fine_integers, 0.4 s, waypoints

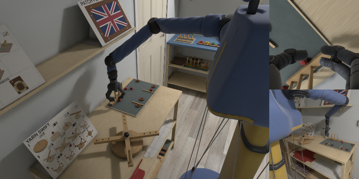R 843 -217 84, -2 0 -100, 86 50 -2, 26, tips 0 -25 159, 15 23 160, -15 24 160. Base. Camera 282 993 1112, 25 -78 -58, -96 -28 -4
84338,-21655,8446,-15598,-27076,144,2623,0,-2530,15866,1517,2313,15988,-1517,2374,15968,0,0,0

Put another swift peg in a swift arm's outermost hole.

86446,-25736,6039,-16857,-26484,126,2593,0,-2520,15792,1517,2235,15972,-1517,2383,15960,0,0,-2
